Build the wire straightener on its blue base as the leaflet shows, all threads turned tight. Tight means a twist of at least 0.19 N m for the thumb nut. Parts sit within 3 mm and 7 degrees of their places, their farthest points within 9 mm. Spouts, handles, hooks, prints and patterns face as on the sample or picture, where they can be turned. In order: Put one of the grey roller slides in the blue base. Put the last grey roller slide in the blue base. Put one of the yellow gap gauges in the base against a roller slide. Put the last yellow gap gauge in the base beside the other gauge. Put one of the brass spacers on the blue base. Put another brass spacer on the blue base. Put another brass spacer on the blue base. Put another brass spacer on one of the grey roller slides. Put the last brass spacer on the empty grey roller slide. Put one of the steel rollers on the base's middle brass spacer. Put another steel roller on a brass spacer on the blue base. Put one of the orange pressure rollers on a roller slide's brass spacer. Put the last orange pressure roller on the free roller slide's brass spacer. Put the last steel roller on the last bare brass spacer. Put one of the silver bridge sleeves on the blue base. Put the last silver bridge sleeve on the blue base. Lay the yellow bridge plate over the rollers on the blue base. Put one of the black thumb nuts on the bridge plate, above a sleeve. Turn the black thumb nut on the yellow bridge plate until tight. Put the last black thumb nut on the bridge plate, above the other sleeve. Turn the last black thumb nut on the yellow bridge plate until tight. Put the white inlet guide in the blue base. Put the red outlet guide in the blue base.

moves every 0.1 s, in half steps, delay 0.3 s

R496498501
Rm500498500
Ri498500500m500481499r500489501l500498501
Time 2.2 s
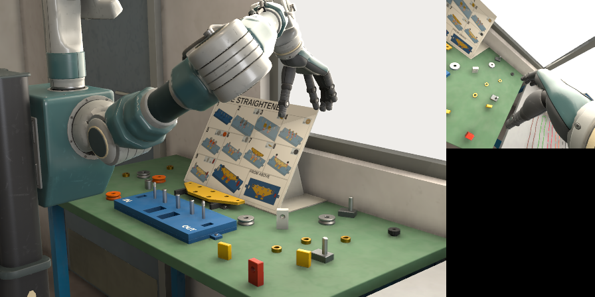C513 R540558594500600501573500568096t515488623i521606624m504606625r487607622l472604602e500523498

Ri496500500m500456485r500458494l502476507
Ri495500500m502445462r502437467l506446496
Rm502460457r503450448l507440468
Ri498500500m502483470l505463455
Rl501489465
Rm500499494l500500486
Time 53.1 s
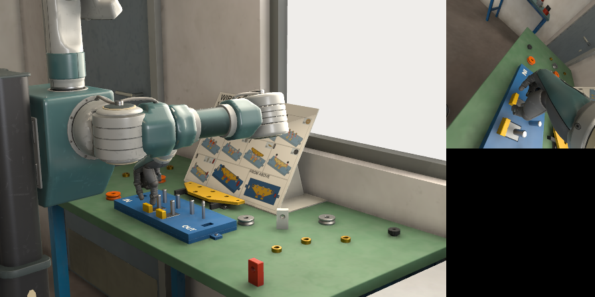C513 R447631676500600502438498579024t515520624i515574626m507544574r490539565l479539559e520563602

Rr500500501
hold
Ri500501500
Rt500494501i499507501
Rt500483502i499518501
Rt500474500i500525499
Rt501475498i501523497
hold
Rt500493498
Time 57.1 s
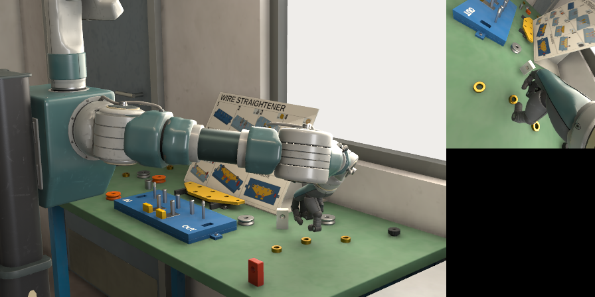C513 R549640630500600500461500592020t516522606i517572608m506544574r490540566l478539560e532569537

hold
hold
hold
hold
R496508501
R496518501t501503500i500497500
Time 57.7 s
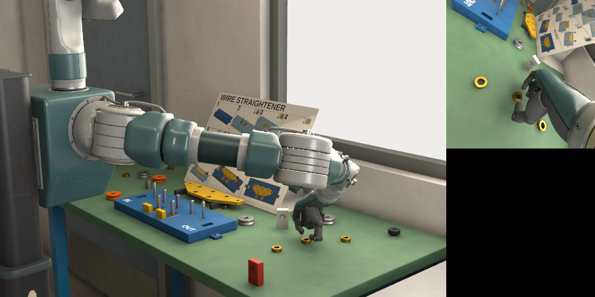C513 R550645630500600500461500592020t516522606i517572608m506544574r490540566l478539560e532572537

R496522501t501505500i500495500
R498516502i500495500
Ri501495500
Ri500495500
Rt500501500i500495500
Rt500503500i500499500
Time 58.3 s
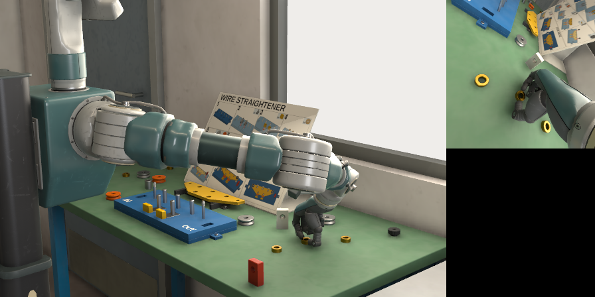C513 R549649631500600500461500592014t517526606i517568608m506544574r490540566l478539560e532573538

Rt500501499i500498499m500500499
Rt501503498i501496498m500500497r500500498l501501498
Rt500505498i501493497r500500497
Rt500504499i501495498m500500497l501501497
Rt500503499i501496499m500500497r500500497
R498492500t500502499m500500497r500500497l500500498
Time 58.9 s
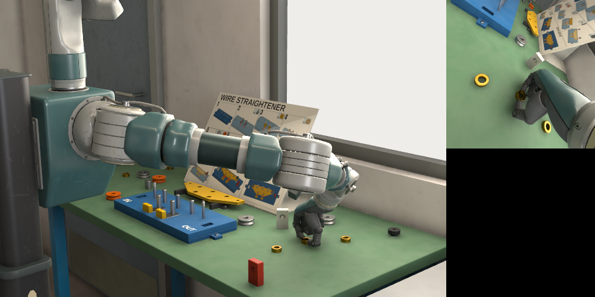C513 R549649631500600500461500592011t517528606i518564608m506544573r490540565l479539559e532574538

R498478502m500500497r500500497l500500498
R488454508m500500497r500501498l500500498e502476498
R471430518l500501498
R450428532500502500500
R428446548r499501499
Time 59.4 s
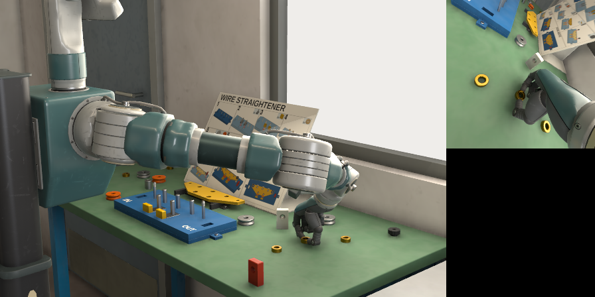C513 R549648631500600500461500592010t517529606i518564608m506544568r490540561l479540555e532573538

R413466559500502500500
R406480563500502500500e507480543
R404488565500502500500e507482553
R404490565500502500500e505482559
R404492563500504500500e503484568
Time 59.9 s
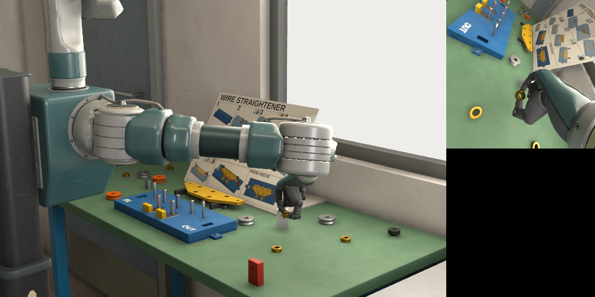C513 R536634640500600500462500593010t517529606i518564608m506544566r490541559l478541553e533566541

R406490563
R404492563
R406492565500502500500
R404494565500504500500e487488587
R406494565e483488586
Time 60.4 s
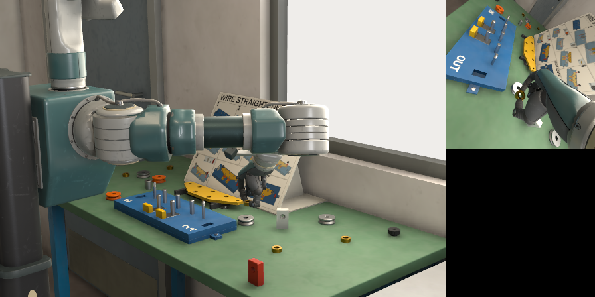C513 R513631656500600500465500594010t517529606i518564608m506544566r490542559l478541553e535561557

R406494563e476488589
R406496563500504500500
R406498563
R404496563
R406498563502502500500
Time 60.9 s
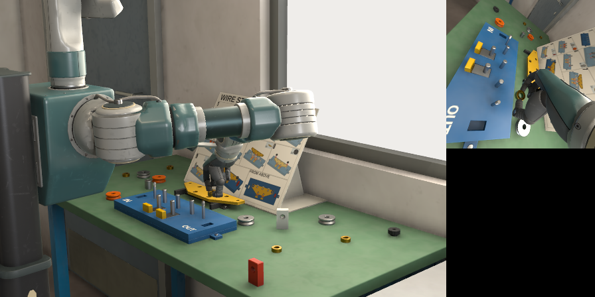C513 R492630671500600500466500594010t517529606i518564608m506544566r490542559l478541553e531558579

R407500561e448508587
R418502554502504500500e451506573
R438502541
R462506524t500501499i500496498
R483504511
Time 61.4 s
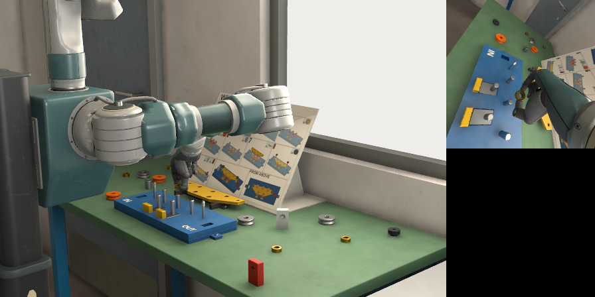C513 R469630688499600500468500595010t517529606i518564608m506544566r490542559l478541553e521559601

hold
hold
hold
hold
hold
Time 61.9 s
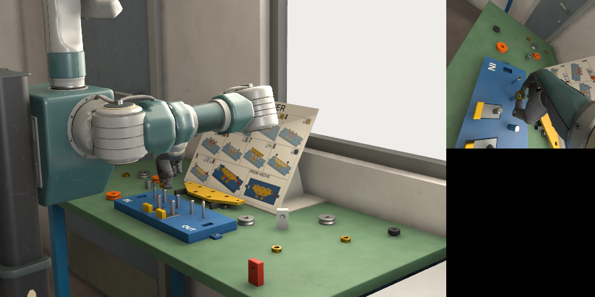C513 R458631695499600500469500595010t518529606i518564608m506544566r490542559l478541553e515561609

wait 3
R498500498
hold
hold
R498500500
hold
hold
R498504502498500502500
R500508502497500503500
R500512502497498503500
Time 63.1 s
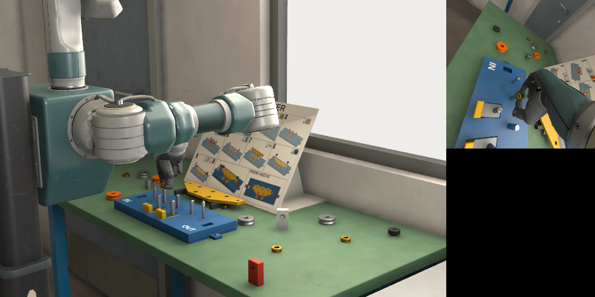C513 R458631695499600500469500595010t518529606i518564608m506544566r490542559l478541553e515561608

R498514500
R496524499
R496534499
R498540500
R498538500
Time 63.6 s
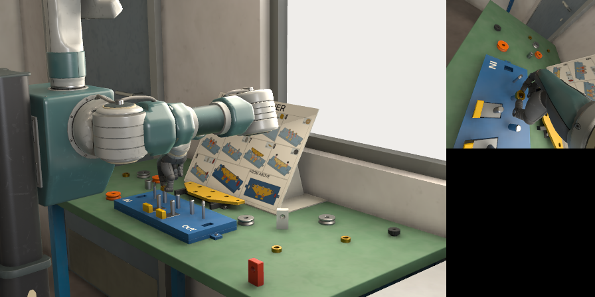C513 R459634695497600498469501595010t518529606i518564608m506544566r490542559l478541553e515563609

R498526500e495512505
R496514499i500497499
R498504500t500501500i500499500
R498504498t500499500i500501500
Rt500498500i500501500
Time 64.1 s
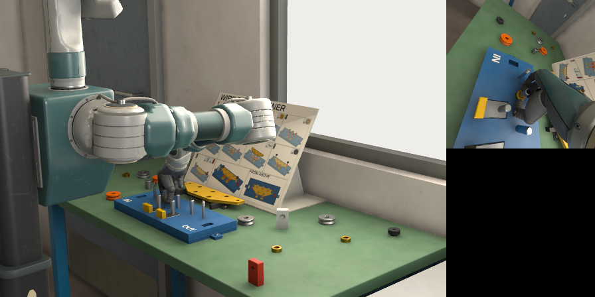C513 R459642695497600498469501595010t518529606i518564608m506544566r490542559l478541553e514568609

Rt500497500i500502500
Rt500497500i500503500
Rt499495500i499507500m500500501r500500501l500500501
Rt499497500i499507500m500500504r500498503l500498503
Ri499506501m500500506r500498503l500499504
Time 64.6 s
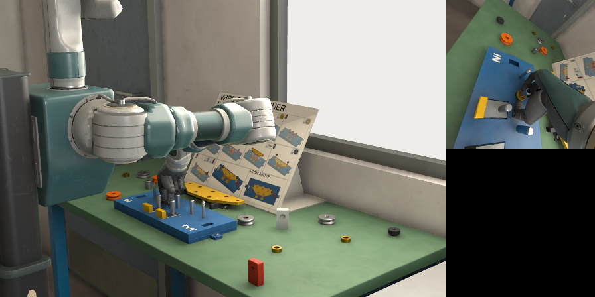C513 R459642695497600499469500595013t518526606i518565607m506544566r490542559l478541553e514568610

R498488500i499504501m500500506r500498503l500500503
R498470500t500499500i499504501r500500502l501500502
R498436500i500501500m500500502r500500502
R500408498i500499500r500500502l500500501
R531418482i500498500r500500502l500500501e523448472
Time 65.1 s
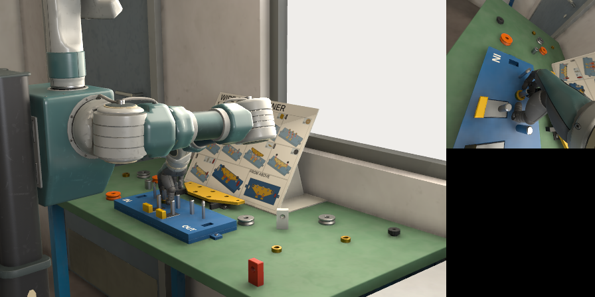C513 R459641695497600498469501595021t517523606i516573608m506543573r490539563l478540557e514568609

R568452462
R596482447500498500500i500499500r500501501
R603494443r500501501l501499501
R601500442500498498500e546504414
R601502442e540504413
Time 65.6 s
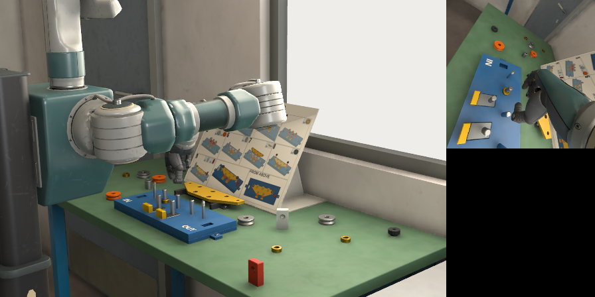C513 R467625691497600499469500595021t517522606i517573608m506543574r490539565l478540559e519558603

R601500442500498498500e534502413
R601500442498496500500
R600500444
R602500445
R602500445500498498500
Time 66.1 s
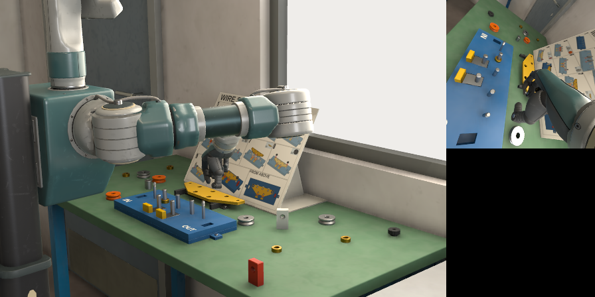C513 R491625677498600500467500594021t517522606i517572608m506543574r490540566l479539560e530558581

R603500443e509514432
R600500444500498498500e505510440
R600498444500498500500e502510443
R600500444500496500500
R602500445
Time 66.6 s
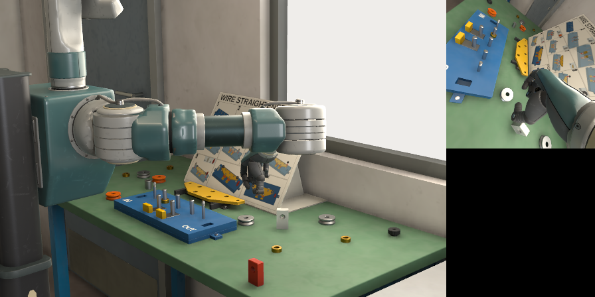C513 R520625661499600499465500594021t517522606i517572608m506543574r490540566l479539560e534562561

R600500444500498498500
R600498444500498498500e499510477
R601498442e499506485
R602498445500498498500e500506498
R600504444e501510506
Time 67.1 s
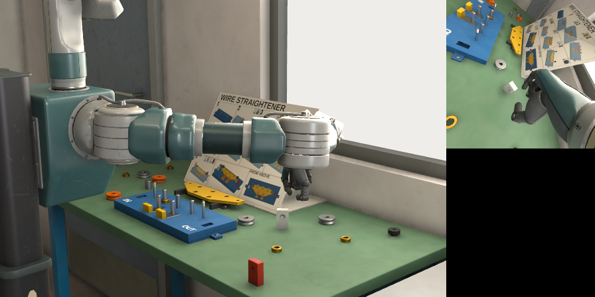C513 R546625647499600500463499593021t517522606i517572608m506543574r490540566l479539560e534566549

R596510447500498498500
R566544461
R531580482
R505594495
R498576500
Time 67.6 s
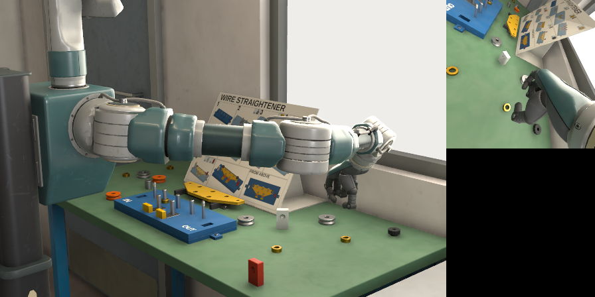C513 R572627633500600501462499592021t517522606i517572608m506543574r490540566l479539560e534568548

R496544499
R496520499
hold
R496500501
hold
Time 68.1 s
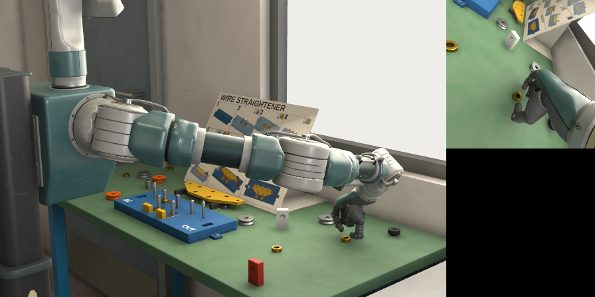C513 R574645631500600500462500592021t517522606i517572608m506543574r490540566l479539560e533577552

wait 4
R496496501
hold
hold
hold
R496508501e504498511
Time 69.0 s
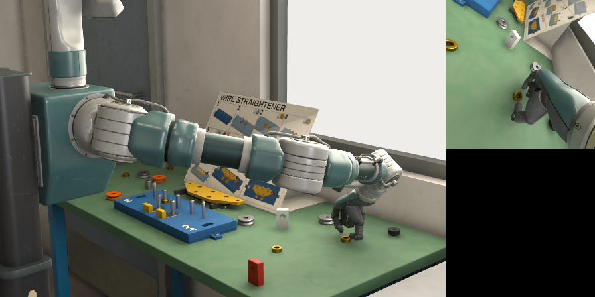C513 R574645631500600500462500592021t517522606i517572608m506543574r490540566l479539560e533577552

R495518503t500502500i500497500e503504515
R497520503t501505500i501495500e500510516
R498516502500500500500i501495500e497512512
Ri500495500e498510508
R496502499i500495500
Rt500501500i501495500
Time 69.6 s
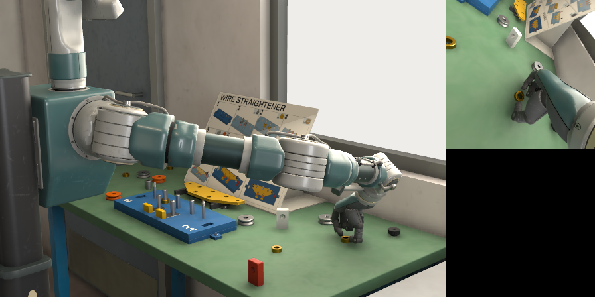C513 R574648632500600500462500592018t517524606i517570608m506543574r490540566l479539560e533577553

Rt500502500i501495500
Rt499500500i500499500
Rt500502499i500498499r500500499l500500499
Rt500505498i500496498m500500497r500500497l500500497
Rt501506497i501494497l501500497
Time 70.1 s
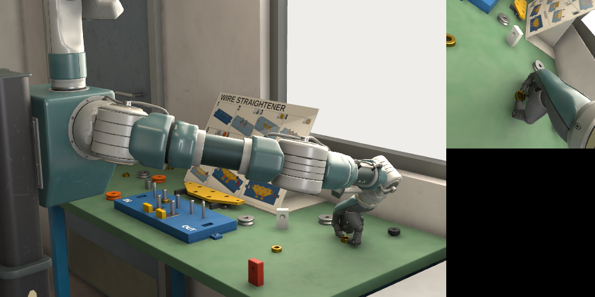C513 R574649632500600500462500592011t518527607i518563608m506543574r490540566l479539560e533578554

Rm500500497r500500497
R496490499t500506497i501492497m500500497r500500497l501501497
R496474501t500506498m500500497
R484450507m500500497r500500497l500500498
R466428515m500500497r500500497l500500498
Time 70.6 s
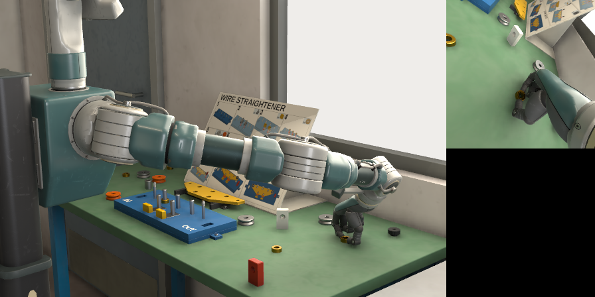C513 R574649632500600500462500592009t518529606i518563607m506543571r490540563l479539557e533578553

R439428525
R416446539500502500500m500500497r500501498l500501498e502470480
R397470547e502474490
R393482550500504500500
R391490548m500501498r500501499l500501499
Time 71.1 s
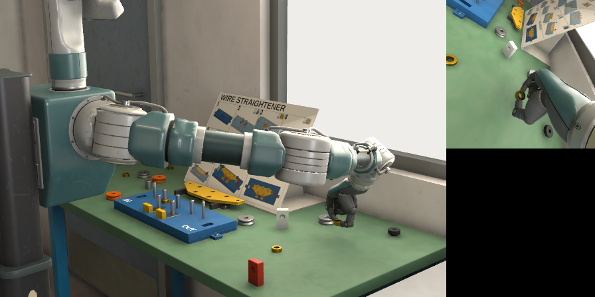C513 R568637635500600500462500592009t518529607i518563608m506544566r490540559l479540553e534573549

R391490548
R391490549500502500500e503486525
R393490550m500501500r499501499e502484535
R393492550500502500500e502482539
R391492548500502502500e500482545
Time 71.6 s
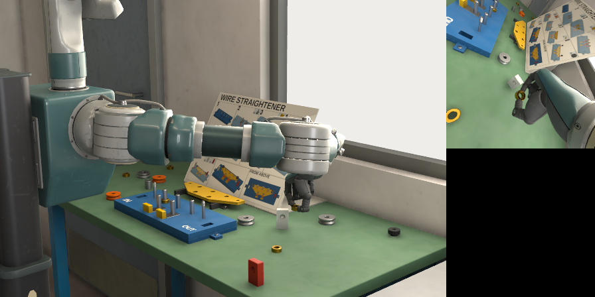C513 R542632647500600500464500593009t518529607i518563608m506544563r490541557l478541551e534568548

R391494548500504500500e498482555
R393494548e497482561
R391494549
R391496549502502500500
R393496550502504502500
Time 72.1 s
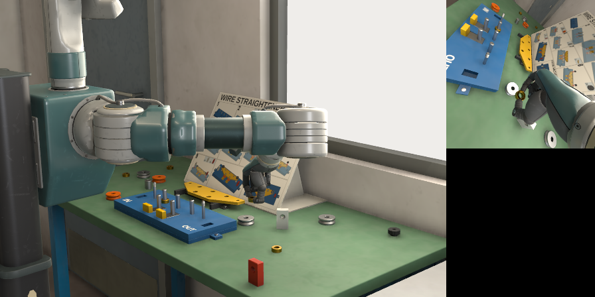C513 R518630658500600500465500594010t518529607i518563608m506545563r490542556l478541551e534563559

R393498548e477492583
R393498550500504500500e472494588
R391498548e469500585
R405498542e469510573
R425506533500502500500e473512557
